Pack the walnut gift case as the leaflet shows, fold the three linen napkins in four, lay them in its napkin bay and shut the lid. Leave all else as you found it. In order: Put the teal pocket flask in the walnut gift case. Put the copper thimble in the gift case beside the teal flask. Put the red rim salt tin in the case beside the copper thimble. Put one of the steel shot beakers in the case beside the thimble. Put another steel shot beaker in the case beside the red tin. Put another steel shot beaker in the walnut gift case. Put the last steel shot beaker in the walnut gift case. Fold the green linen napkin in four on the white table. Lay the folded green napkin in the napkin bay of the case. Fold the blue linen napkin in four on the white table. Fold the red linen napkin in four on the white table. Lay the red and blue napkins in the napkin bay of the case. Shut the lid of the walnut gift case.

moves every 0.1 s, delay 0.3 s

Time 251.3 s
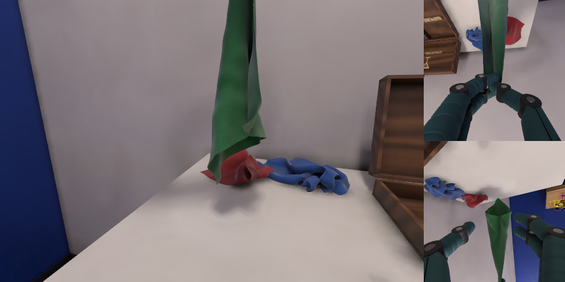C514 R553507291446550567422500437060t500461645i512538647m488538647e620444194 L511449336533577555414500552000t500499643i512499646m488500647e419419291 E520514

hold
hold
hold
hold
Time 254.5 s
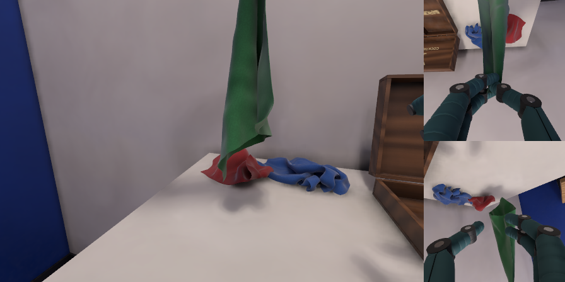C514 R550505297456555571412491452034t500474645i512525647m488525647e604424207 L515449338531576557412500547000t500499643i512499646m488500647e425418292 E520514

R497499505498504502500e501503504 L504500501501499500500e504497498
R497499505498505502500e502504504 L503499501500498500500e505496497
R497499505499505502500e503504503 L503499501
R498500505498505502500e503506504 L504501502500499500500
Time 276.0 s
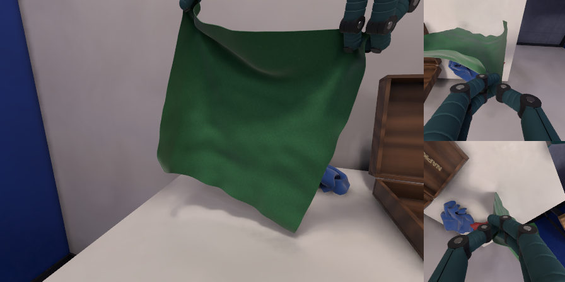C514 R542485311485597520415498447000t500499645i512498645m488506649e595427240 L491469334513593533407500535000t500499643i512500646m488499647e413424292 E520514

R499493495501493492500 L494506495498500501500
R499493495501492493500 L494506495497500501500
R499493495501492493500 L495506495497500501500
R499493495501493493500 L496505496498500501500
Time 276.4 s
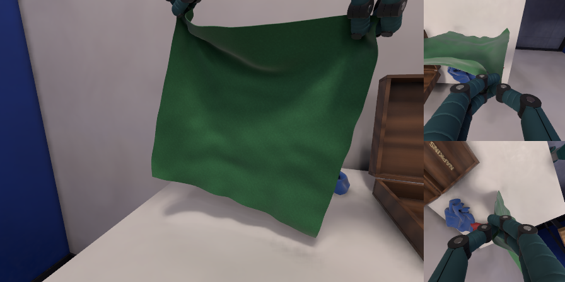C514 R542482310494598520422507438000t500499645i512498645m488506649e592425241 L489472331512595530407500536000t500499643i512500646m488499647e411425292 E520514

R499493495502493492500 L495505496498500501500
R499493496502492493500 L495506495497500501500
R500494496501493494500 L495505496
R500495497501495495500 L497504498499500501500
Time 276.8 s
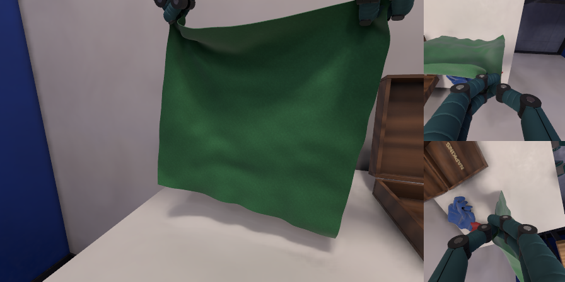C514 R542479307502598521430517430000t500499645i512498645m488506649e590422240 L487474330510596527407500536000t500499643i512500645m488499647e409426292 E520514

R500497498501497497500e496494497 L498502499499500501500
L499501499
hold
R500501500500500500500
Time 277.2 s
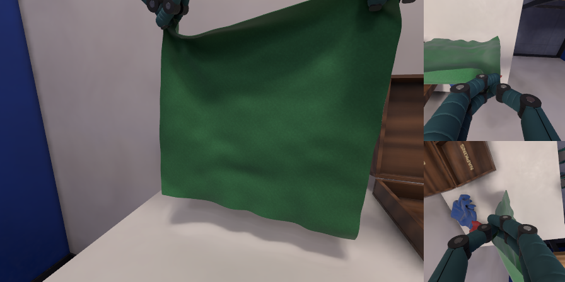C514 R542477306508597524439524425000t500499645i512498645m488506649e589420239 L485476328509597524407500536000t500499643i512500645m488499647e408427292 E520514

hold
hold
hold
hold
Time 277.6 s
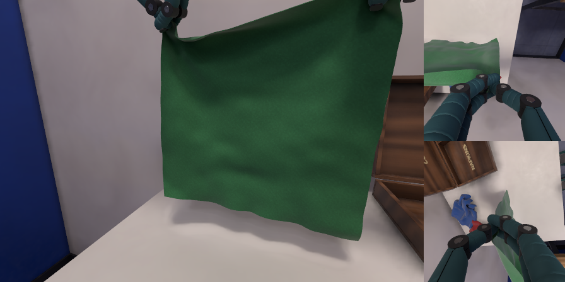C514 R542477306509597524439524424000t500499645i512498645m488506649e589420239 L485477328509597524407500536000t500499643i512500645m488499647e408427292 E520514

hold
hold
hold
hold
E490497
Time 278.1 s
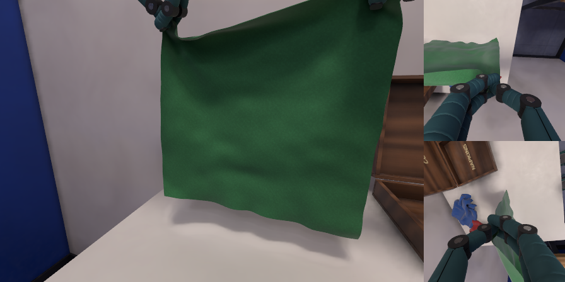C514 R542477306508597524439524424000t500499645i512498645m488506649e589420239 L485477328509597524407500536000t500499643i512500645m488499647e408427292 E520514

E473491
E462488
E468489
hold
hold
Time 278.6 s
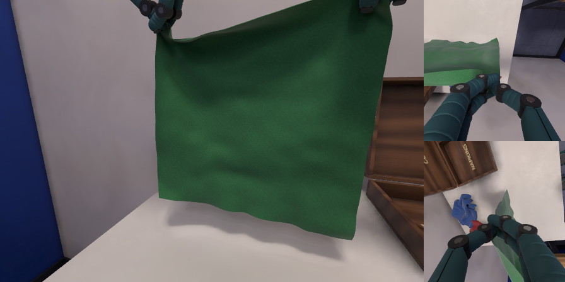C513 R541477304508597524440524424000t500499645i512498645m488506649e589421237 L483477325509597524406500535000t500499643i512500645m488499647e407428288 E517513

hold
hold
hold
hold
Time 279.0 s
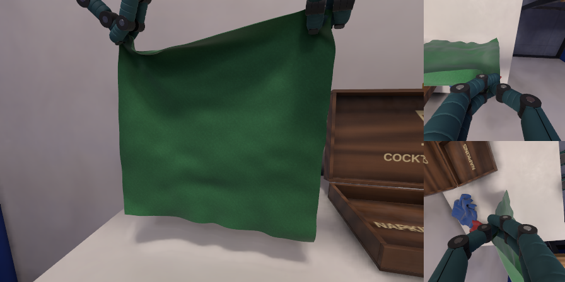C511 R531476309505597525451524416000t500499645i512498645m488506649e587419249 L471475322506597525403500522000t500499643i512500645m488499647e401426276 E512511

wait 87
R500502497500499500500 L499502497
R499504494500498501500 L498504494
R498506490499497502500 L496506490499500500500
R498508486499497502500 L494508487498500500500
R498509485499496502500 L494509486
R498509485499496503500 L494509486498500500500
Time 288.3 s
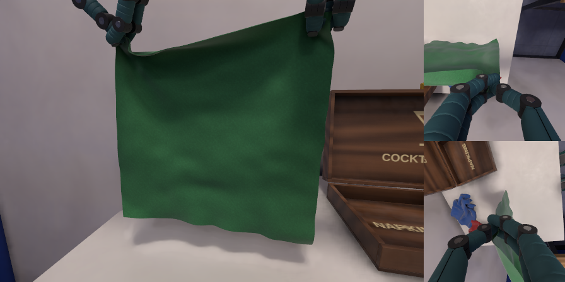C511 R531477307503597525453524415000t500499645i512498645m488506649e589419248 L470477320505597525402500522000t500499643i512500645m488499647e399426274 E512511

R498510485499496503500 L494509486
R498510485499496503500 L494510486498500501500
R497509486498496502500 L494510487498499501500
R498510488498496502500e506502497 L494510488
